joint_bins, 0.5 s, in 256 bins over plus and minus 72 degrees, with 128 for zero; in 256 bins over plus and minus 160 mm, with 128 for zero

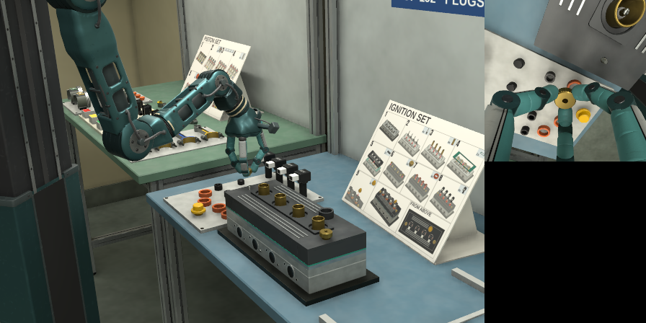R joints -65 7 106 -13 -75 -162, 269 354 137, 0 1 -100, -70 -72 -1, 19, tips 0 -18 152, 15 9 152, -16 9 152. Torso joints 845. Base. Camera 910 -1139 715, -38 87 -33, 92 38 -6

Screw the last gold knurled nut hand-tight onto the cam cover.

141 120 140 134 125 119 7 128 128 128 128 128 128 128 128 128 128 128 128 128
